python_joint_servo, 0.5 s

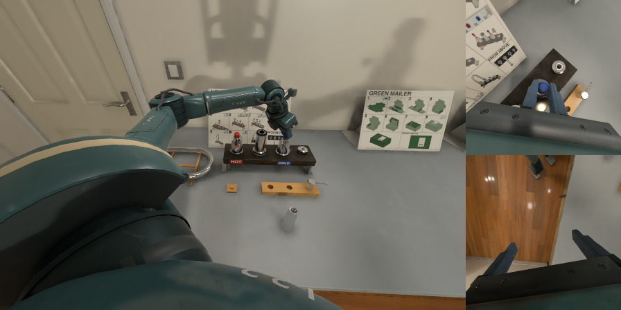R joints 138 55 -112 95 -62 106 -117, 418 -308 394, 0 1 -100, 42 91 1, 110. L joints 81 56 -78 86 -104 63 16, 616 317 187, 51 -13 -85, -26 -97 0, 21. Torso joints 456. Base. Head 47 40. Camera 87 62 533, 52 56 -64, 73 -68 0
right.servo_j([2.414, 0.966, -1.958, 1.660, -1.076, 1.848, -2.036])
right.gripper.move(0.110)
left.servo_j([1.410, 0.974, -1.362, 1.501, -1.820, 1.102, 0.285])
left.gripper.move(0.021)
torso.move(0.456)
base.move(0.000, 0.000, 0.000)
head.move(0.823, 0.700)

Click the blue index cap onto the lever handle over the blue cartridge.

right.servo_j([2.411, 0.961, -1.958, 1.654, -1.076, 1.847, -2.037])
left.servo_j([1.381, 0.972, -1.369, 1.492, -1.831, 1.069, 0.283])
left.gripper.move(0.014)
head.move(0.821, 0.699)
